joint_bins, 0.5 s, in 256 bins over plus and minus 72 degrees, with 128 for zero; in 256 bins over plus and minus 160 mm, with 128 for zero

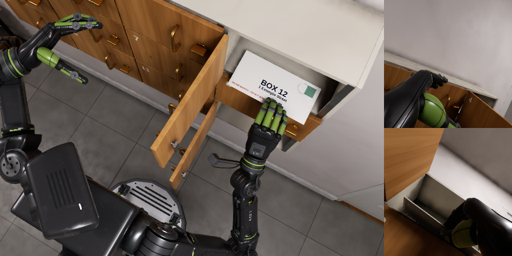R joints 18 45 11 132 3 -22 46, 483 -307 1342, 99 12 3, -4 5 100, 0, tips 16 42 124, 19 54 125, 4 53 124, -12 51 121, -28 50 109. L joints 107 37 -25 120 72 -84 107, 322 70 1533, 30 -92 -25, -89 -17 -42, 96, tips 15 12 123, 21 -106 124, 4 -106 125, -13 -107 122, -28 -104 102. Torso joints 454. Camera 112 -298 2163, 26 15 -95, 48 -88 -1

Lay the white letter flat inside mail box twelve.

102 123 157 139 131 151 128 0 127 128 128 128 126 126 128 128 128 127 129 129 128 128 128 128 128 128 128 128 128 128 255 128 128 128 128 128 128 128 128 128 128 128 128 128 128 128 128
